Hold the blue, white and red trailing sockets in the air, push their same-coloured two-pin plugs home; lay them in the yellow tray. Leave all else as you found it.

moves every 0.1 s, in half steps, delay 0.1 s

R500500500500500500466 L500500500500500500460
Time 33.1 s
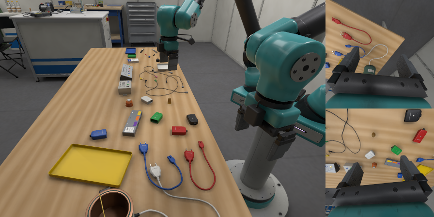C534 R509576449501600500534500406094 L559576328500600500535500406094

R480508491499500502500 L482510509498490499460
R450518478498502508500 L455524523496476501460
R422530467496502511500 L431540539495462503461
R408534460496504513500 L418544545494454504500
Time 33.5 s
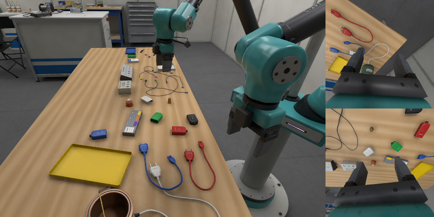C534 R502579446497600499534500406065 L552580331499600497546498411071

R400538457497504516500 L411550547492450504500
R398536457497502516500 L411548547492450506500
R397538454495502515500 L409550548494450506500
R397540454494504517500 L409550548493450508500
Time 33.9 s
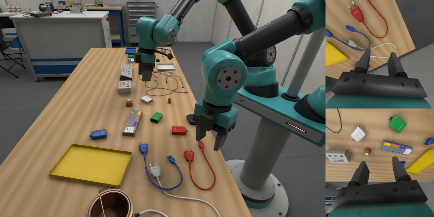C534 R480587436487599497531501405060 L533590341498600492576496435046

R396538456494504517500 L408550550493450508500
R395538456494504517500 L409550548493450508500
R395538456494504517500 L409552548493450508500
R397536454494502517500 L409550548494450511500
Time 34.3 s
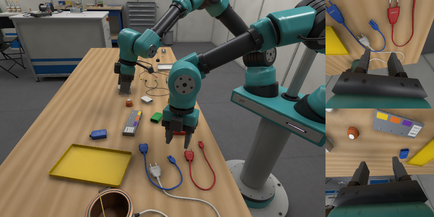C534 R455596425474596493528501404060 L510602353497599485596499473046

R403534456495502515500 L413548548494452511500
R412532461495502515500 L422544540494456511500
R424528469496502513500 L434536535495464509500
R442520477497502510500 L450528526496474507500
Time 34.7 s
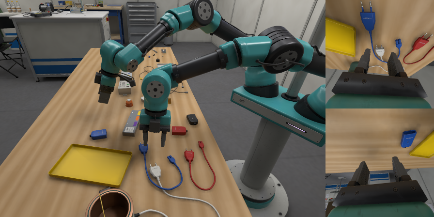C534 R438602417465593491527500404060 L494611361496598480600505503046

R459514483498502508500 L465520518498482506500
R467510485498502506500 L470516515498484506500
R480508491499500504500 L482512511
R493502496
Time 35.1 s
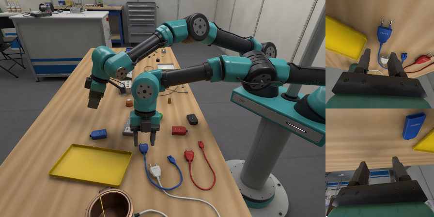C534 R429606413461592490526500403060 L486615366495597478598509517046

hold
L500500500500500500500
L500502500
L501518496500498500500
L505536491
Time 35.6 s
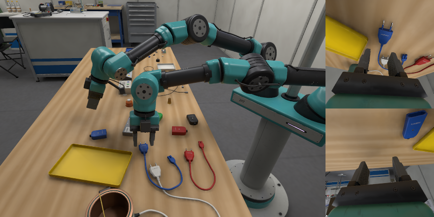C534 R429606413461591490526500403060 L486616366494597478598510518046

L504544493
L503542497
L500538500
L501528498
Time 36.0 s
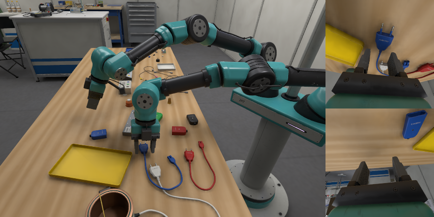C534 R429606413461591490526500403060 L487625364495597478598509518046

L500516500
hold
L500502500
hold
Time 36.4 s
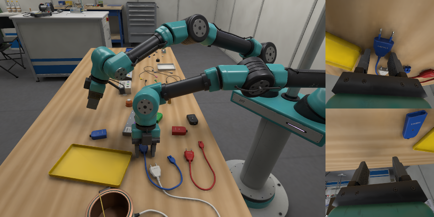C534 R429606413461591490526500403060 L487628364495597478598509518046

L500502500500500500460
L500502500500500500460
L500502500500500500460
L500500500500498500465
hold
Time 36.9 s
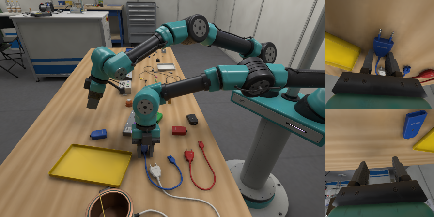C534 R429606413461591490526500403060 L487628365495597478598509518027

L498500499
R501500498 L498498499499500502500
R504508480 L500480500506500506500
R508516461 L499456502515496511500
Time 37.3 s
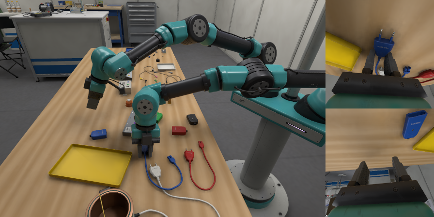C534 R429606413461591490526500403060 L487628365495597478598510519026

R514522444 L500444500529492520500
R516524438 L503446499542490526500
R516524436 L509454492552488529500
R515522442 L510468495555488530500
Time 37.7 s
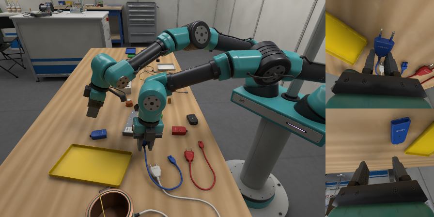C534 R432610402461591490526500403060 L487618364481598497595519527026

R512520449 L511476491558488529500
R511516459 L511480491558490527500
R505510477 L512482489562492524500
L512480489562492522500
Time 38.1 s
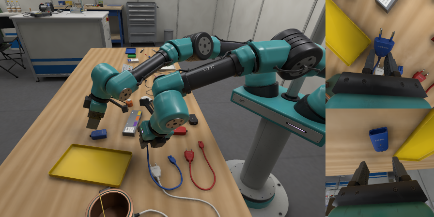C534 R434614391461591490526500403060 L490612363459585534587524544026

L512480489562494522500
L513480487563496520500
L514480488560500517500
L513480487556502516500
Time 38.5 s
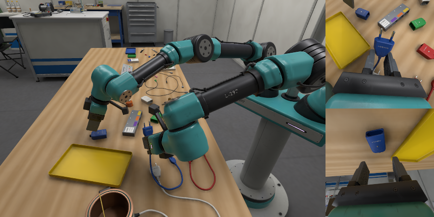C534 R435615390461591490526500403060 L492608360445554564581514557026

L510484489546502513500
L509488490537502510500
L506492496523502507500
hold
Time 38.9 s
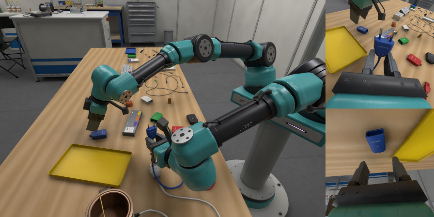C534 R435615390461591490526500403060 L495604358442523578581501559026

hold
hold
hold
hold
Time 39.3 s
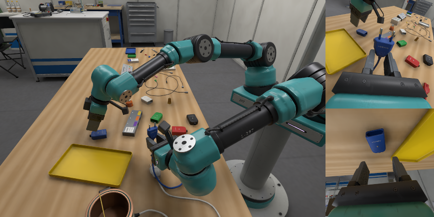C534 R435615390461591490526500403060 L495604358442521579581500559026

hold
hold
hold
hold
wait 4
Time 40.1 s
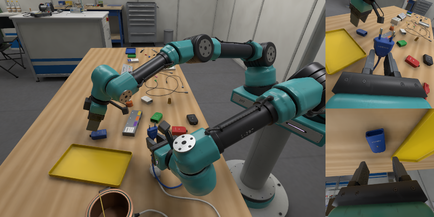C534 R435615390461591490526500403060 L495604358442521579581500559026

hold
hold
hold
hold
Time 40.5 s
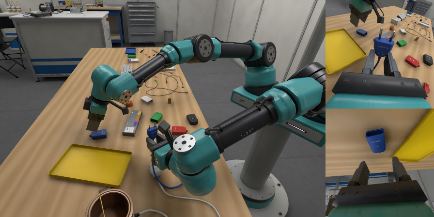C534 R435615390461591490526500403060 L495604358442521579581500559026

hold
R500504500
R500520500
R501540498
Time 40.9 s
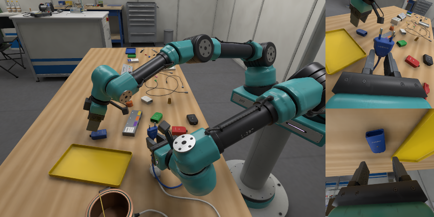C534 R435615390461591490526500403060 L495604358442521579581500559026

R501550498
R498548499
R497538501
R500530500
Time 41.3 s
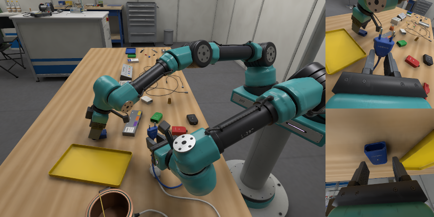C534 R435627390461591490526500403060 L495604358442521579581500559026

R500514500
hold
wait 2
R501500498500498500460
R500500500500498500460
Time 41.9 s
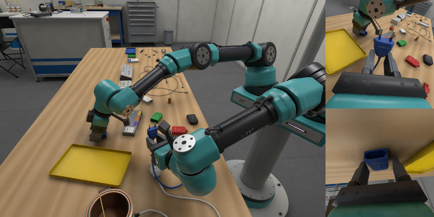C534 R435629390461591490526500403060 L495604358442521579581500559026

R500500500500500500460
R500500500500500500460
R500500500500500500460
hold
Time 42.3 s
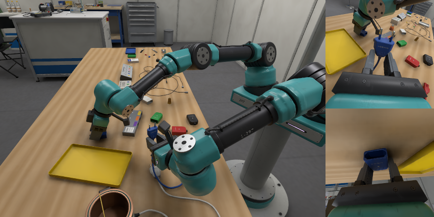C534 R435629390461591489527500404040 L495604358442521579581500559026

R501486498496496499500
R503460497491486495500
R508434494483474493500
R516420488476464490500
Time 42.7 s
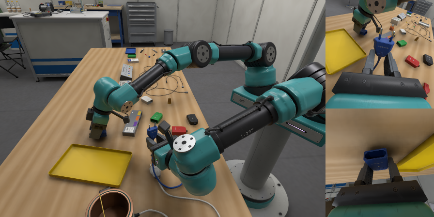C534 R435625389463592485531497405039 L495604358442521579581500559026

R529418482470456490500
R545428477465450493500
R555440474460446493500
R559450473458446495500
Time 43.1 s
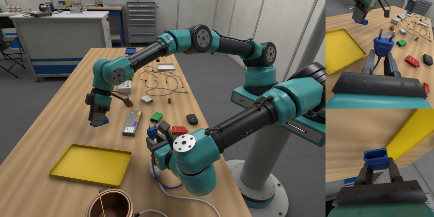C534 R441608385478587455558475423039 L495604358443521579581500559026

R562454472454448498500
R564452472451450501500
R564454472448452504500
R563452474446454506500
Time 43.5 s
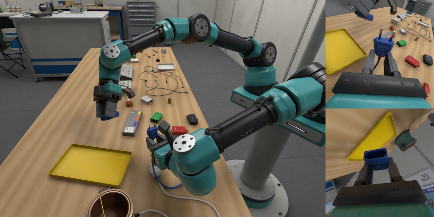C534 R455597379502566425581455462039 L495604358442521579581500559026

R562452476445456508500
R564450477443460509500
R564450478440464510500
R562450478438468509500
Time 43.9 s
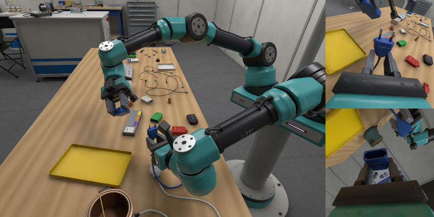C534 R470585373529528408589456514039 L495604358442521579581500559026

R562452478436470509500
R564454478434474508500
R561462473436480509500
R560474465441484508500
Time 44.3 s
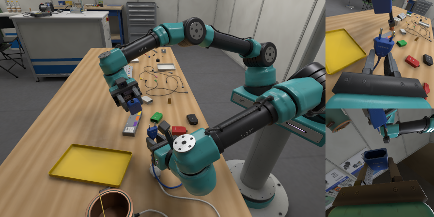C534 R484574368546487412585478548039 L495604358442521579581500559026

R553488460450488505500
R545500458461490502500
R529508469477494501500
R516506484
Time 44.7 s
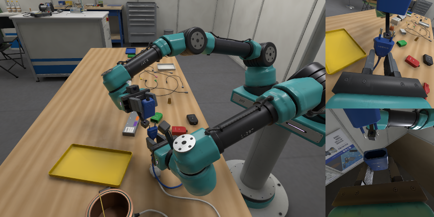C534 R493572360553463424581498558039 L495604358442521579581500559026

R503502497498500499500
R500500500
hold
L500494500502494501500
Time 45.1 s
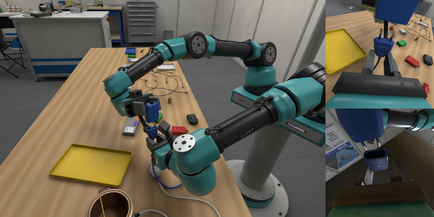C534 R495572358554459426581500559039 L495604358442521579581500559026

L497488501503486503500
L497476501501484503500
L499466502
L500466500
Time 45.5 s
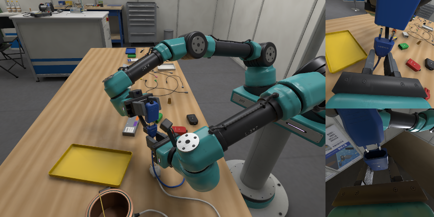C534 R495572358554459426581500559039 L495601358436519575576501565026

L500478500
L500486500
L500488500
L500490500
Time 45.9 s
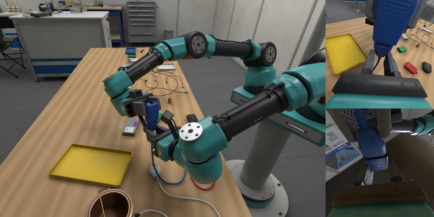C534 R495572359554459426581500559039 L495596358436519574576501566026

hold
L500498500
hold
hold
L500492500
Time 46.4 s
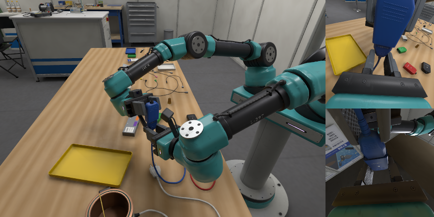C534 R495572358554459426581500559039 L495594358436519574576500566026

L500484500
L500478500501500503500
L500476500
L500478500
